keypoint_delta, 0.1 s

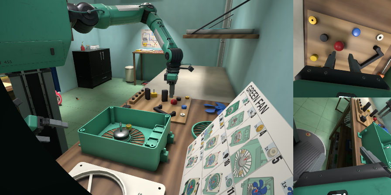R -360 361 541, 53 57 63, 79 -61 -11, 110. L 137 319 848, 0 100 -1, -27 -1 -96, 40. Base. Camera 1153, 0 37 93, 100 1 0

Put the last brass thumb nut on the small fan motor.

R500500500 L532506541513501500485500504 B500500500
